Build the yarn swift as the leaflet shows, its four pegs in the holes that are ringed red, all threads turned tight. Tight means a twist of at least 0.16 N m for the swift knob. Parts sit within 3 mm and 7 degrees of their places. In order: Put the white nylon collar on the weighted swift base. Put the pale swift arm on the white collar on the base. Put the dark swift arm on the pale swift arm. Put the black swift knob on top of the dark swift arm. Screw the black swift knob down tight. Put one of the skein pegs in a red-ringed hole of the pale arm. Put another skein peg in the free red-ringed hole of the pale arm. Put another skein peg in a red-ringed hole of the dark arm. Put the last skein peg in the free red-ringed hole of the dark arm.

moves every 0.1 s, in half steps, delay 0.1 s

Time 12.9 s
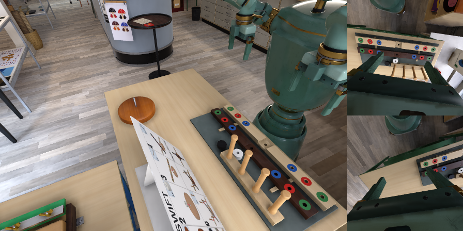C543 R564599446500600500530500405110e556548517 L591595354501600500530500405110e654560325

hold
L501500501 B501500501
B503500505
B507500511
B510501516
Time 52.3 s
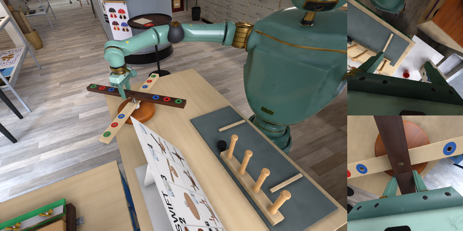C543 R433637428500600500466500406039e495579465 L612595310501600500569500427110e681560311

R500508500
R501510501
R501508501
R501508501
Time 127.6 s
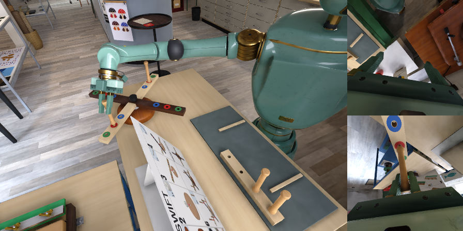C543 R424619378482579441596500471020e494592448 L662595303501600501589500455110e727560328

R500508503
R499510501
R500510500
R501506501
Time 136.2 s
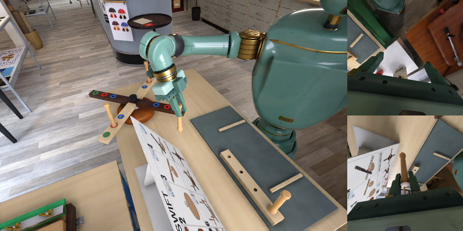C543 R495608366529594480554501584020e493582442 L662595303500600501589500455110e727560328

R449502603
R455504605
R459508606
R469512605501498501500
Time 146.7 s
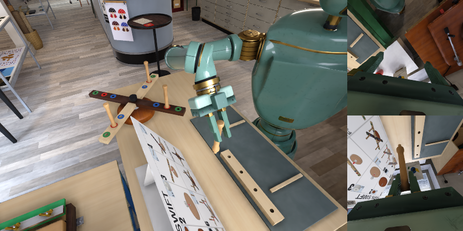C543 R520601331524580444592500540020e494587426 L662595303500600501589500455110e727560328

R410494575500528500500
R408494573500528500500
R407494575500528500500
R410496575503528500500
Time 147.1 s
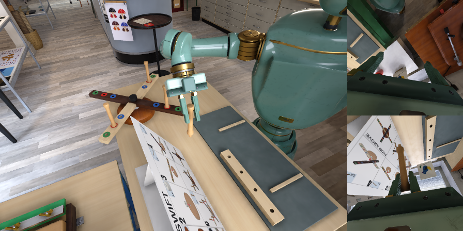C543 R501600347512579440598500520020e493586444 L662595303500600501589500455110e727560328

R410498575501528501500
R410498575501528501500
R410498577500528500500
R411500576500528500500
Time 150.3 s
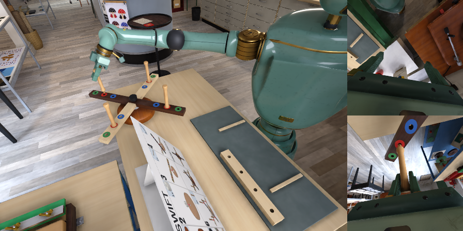C543 R395616437446580474543500410020e496585458 L662595303501600501589500455110e727560328

R499506499
R500508503
R501510501
R500510500
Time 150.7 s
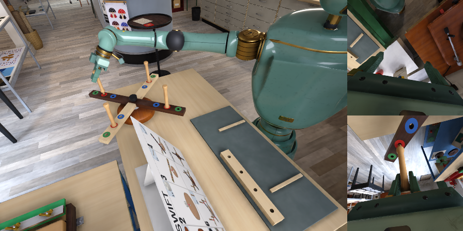C543 R395618437445580474543500410020e496585458 L662595303501600501589500455110e727560328

R500508500
R500508500
R501508501
R501508501
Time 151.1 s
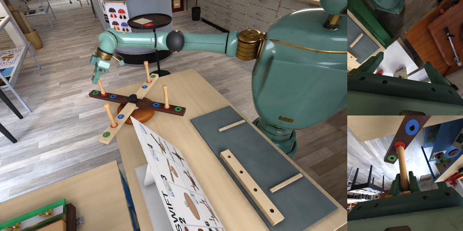C543 R394620437445580474543500410020e496586458 L662595303501600501589500455110e727560328

R501508501
R501510501
R500510500
R501506501
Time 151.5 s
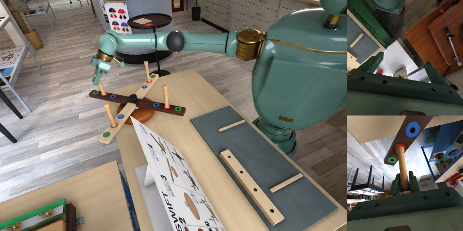C543 R394623437445580474543500410020e496587459 L662595303501600501589500455110e727560328

hold
R501500501
hold
hold
hold
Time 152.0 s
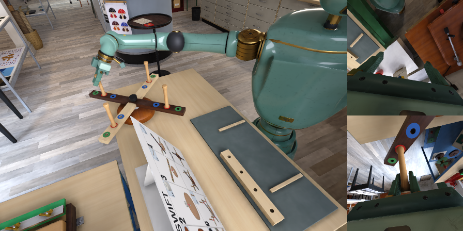C543 R395623437445580474543500410020e496587459 L662595303501600501589500455110e727560328

R500498500500500500520
hold
hold
hold
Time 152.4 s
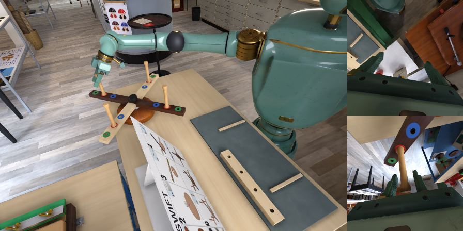C543 R394623437445580474543500410040e496587459 L662595303501600501589500455110e727560328

R501496501
R501478501
R500456500500500500520
R501434499
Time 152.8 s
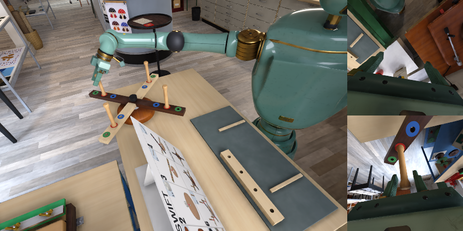C543 R394618437445580474543500410042e495585458 L662595303501600501589500455110e727560328

R503420497
R520416499
R535420500
R545434504
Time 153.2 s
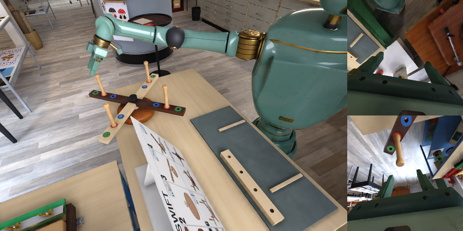C543 R398602437445580475543500410060e496581459 L662595303501600501589500455110e727560328

R544450502
R530472500
hold
hold
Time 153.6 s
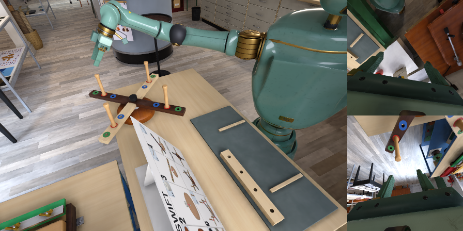C543 R405595437445580475543501410060e498582466 L662595303501600501589500455110e727560328

hold
hold
hold
hold
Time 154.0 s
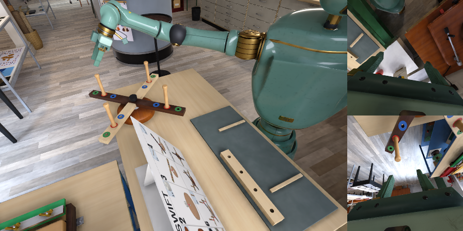C543 R405595437445580475543500410060e498582466 L662595303501600501589500455110e727560328

hold
hold
hold
hold
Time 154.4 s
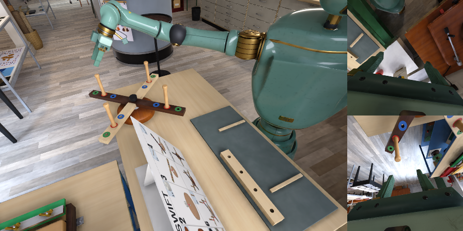C543 R405595437445580475543500410060e498582466 L662595303501600501589500455110e727560328

done
